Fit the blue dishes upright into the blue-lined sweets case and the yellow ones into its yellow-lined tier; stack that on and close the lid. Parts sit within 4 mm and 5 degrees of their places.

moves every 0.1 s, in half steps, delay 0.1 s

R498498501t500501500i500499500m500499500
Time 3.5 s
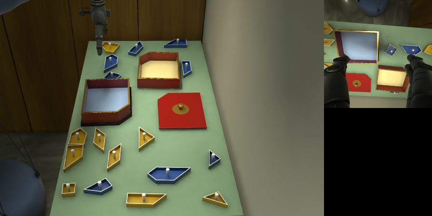C539 R434719644500600500494500600152t500408677i515590678m485590678e410604541

R510506501t500509500i500491500m500491500
R529518501t500512500i500488500m500488500
R558536501t500511499i500489499m500489499
R584552501t500508499i500490499m500490499
R597560500t500506500i500489500m500489500e522546531
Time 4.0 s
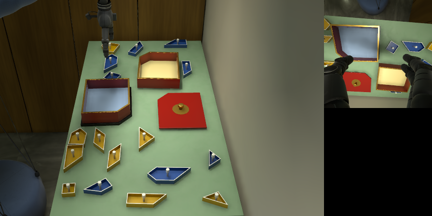C539 R443725644500600500495500600133t500421677i515577678m485577678e412607543

R602564499t500506500i500488500m500488500e520546539
R602562499t500506500i500488500m500488500
R600562501t500507500i500488500m500488500
R602562499t500508500i500488500m500488500
R602562499t500509500i500488500m500488500e518560558
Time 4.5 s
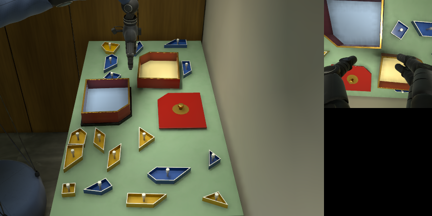C539 R471742644499600500495500600105t500431677i515559678m485559678e417620552

R587554499t500509500i500488500m500488500
R565538501t500509500i500488500m500488500
R538522500500500496500t500509500i500488500m500488500
Rt500510500i500488500m500488500
R501498502t500510500i500488500m500488500
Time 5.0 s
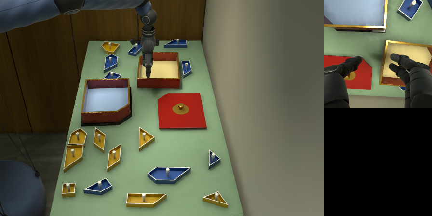C539 R489754643499600500494500600073t500445677i515540678m485540678e420632563

Rt500512500i500488500m500488500
Rt500512500i500488500m500488500
Rt500512500i500488500m500488500
Rt500512500i500490500m500490500
R495496503t500512500i500495500m500495500
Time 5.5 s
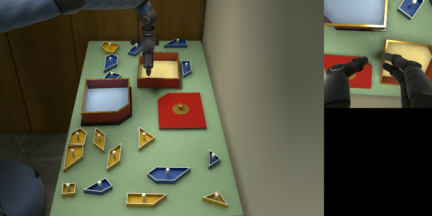C539 R489753643500600500494500600037t500463677i515522678m485522678e420632563

Rt500513500i500496500m500496500
Rt500512500i500498500m500498500
R498496501t500507498i500492498m500492498
Rt500503500i500499500m500499500
Rt500507498i500496499m500496499
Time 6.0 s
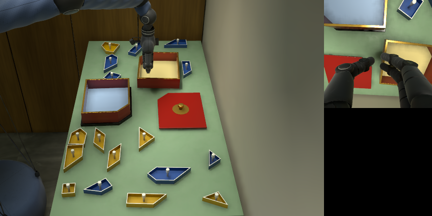C539 R489753643500600500494500600012t500480676i515515677m485515677e420632563

R498492501t500501501i500503501m500503501e500500512
R497480502e500490512
R497468502t500498501e501480509
R497460502e501474509
R498454501e501470509
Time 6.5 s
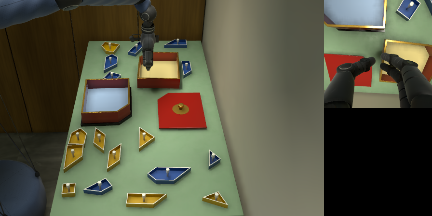C539 R489748644500600500494500600013t500481677i515517678m485517678e419628563

R498454501e501470509
R498460501e501472509
R497466502e501476509
R497470502e503478508
R497464502e503474508
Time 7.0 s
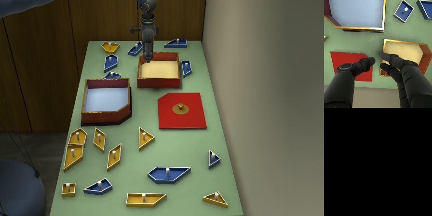C539 R489738644500600500494500600013t500481677i515517678m485517678e419618563

R498460501e503472508
R498456501e501468509
R497458502e501470509
R497460502e501472509
R497464502e503476508
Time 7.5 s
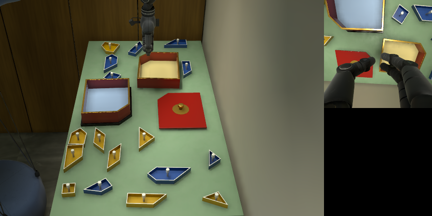C539 R489728644500600500494500600013t500481677i515517678m485517678e419608563

R498462501e503472508
R498458501e501468509
R497460502e501470509
R497462502e501474509
R497464502e503476508
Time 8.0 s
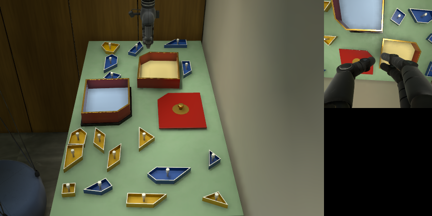C539 R489718644500600500494500600013t500481677i515517678m485517678e419598563

R497462502e503474508
R497460502e501470509
R497460502e501470509
R497460502e501472509
R498462501e503474508
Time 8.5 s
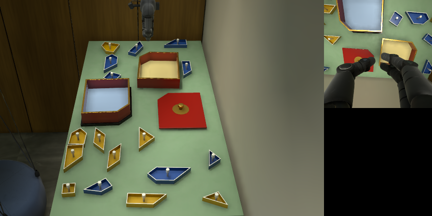C539 R489708644500600500494500600013t500481677i515517678m485517678e419588563

R498468501e504476510
R497478502e504484510
R497490502
hold
hold
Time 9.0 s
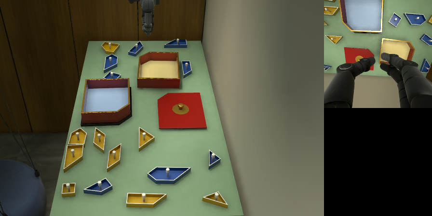C539 R489703644500600500494500600013t500481677i515517678m485517678e420581563

hold
hold
hold
B503502500
B508507500
B514512500
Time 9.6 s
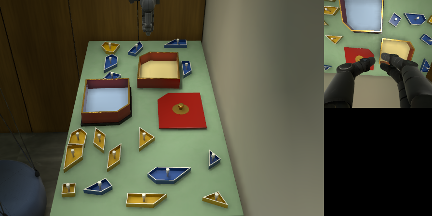C539 R489703644500600500494500600013t500481677i515517678m485517678e420581564

B521517500
B527522500
B531526500
B535529500
B539532500
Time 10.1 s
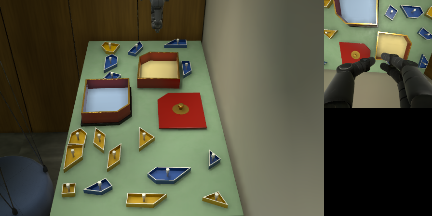C539 R501703655500600500494500600013t500481677i515517678m485517678e431582575

B541534500
B543536500
B544537500
B543536500
B541534500
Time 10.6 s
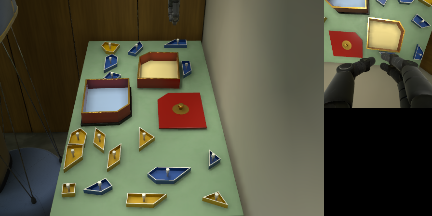C539 R521703674500600500495500600013t500481677i515517678m485517678e452581594

B539532500
B535529500
B531525500
B527521500
B521517500
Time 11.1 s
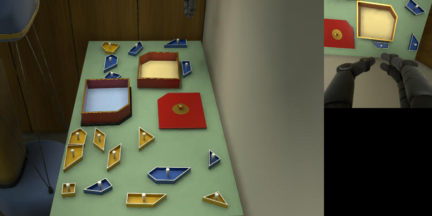C539 R540703691500600500495500600013t500481677i515517678m485517678e471581610

B514512500
R494496499 B507507500
hold
hold
hold
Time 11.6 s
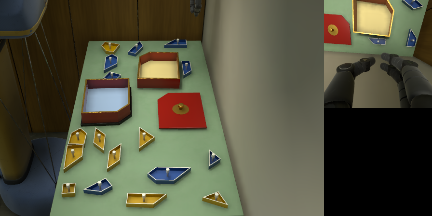C539 R546703697500600500495500600013t500481677i515517678m485517678e477581616

hold
hold
hold
hold
hold
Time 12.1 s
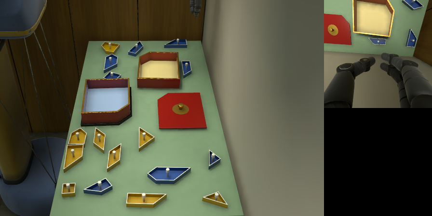C539 R546703697500600500494500600013t500481677i515517678m485517678e477581617

hold
hold
R497528502
R497564502
R496602500
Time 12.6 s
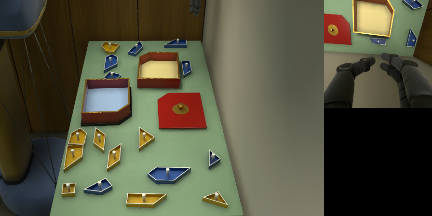C539 R546705697500600500495500600013t500481677i515517678m485517678e477583617

R496626500e516586514
R493640500e515598519
R494638502e511602524
R493640500e506606525
R492636503e503606524
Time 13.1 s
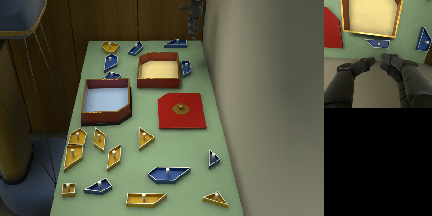C539 R546738696499600499495500600013t500481677i515517678m485517678e481604620

R494612502e501602516
R494578502e497584507
R496540500
R498512501
hold
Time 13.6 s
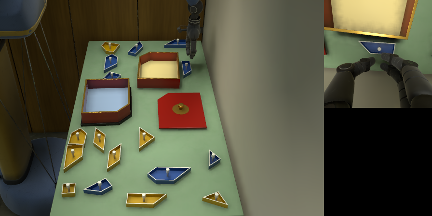C539 R545764696500600500495500600013t500481677i515517678m485517678e481625623

R497496502500498500500
hold
hold
R489508502
R482520502500502500500
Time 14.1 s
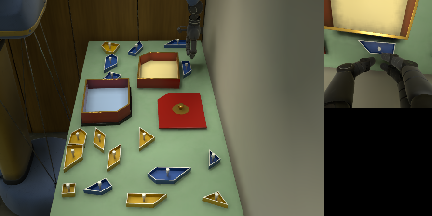C539 R545764696500600500494500600013t500481677i515517678m485517678e481625623

R481540503
R483552504
R488552503
R494542502
R498526501
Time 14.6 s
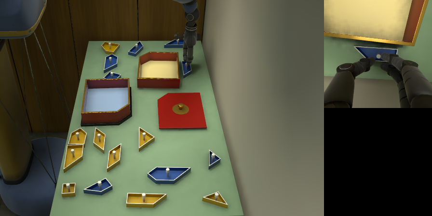C539 R541775696499600500495500600013t500481677i515517678m485517678e480633623

R498514501
R498502501
hold
hold
hold
Rt500504500i500495500m500495500
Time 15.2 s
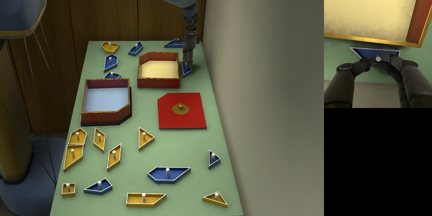C539 R541779696500600500495500600013t500481677i515517678m485517678e480636624

Rt500505500
Rt500505500i500498500m500494500
Rt500500499i500501500m500494500
Rm500494500
R497498502t500503499i500496499m500499499
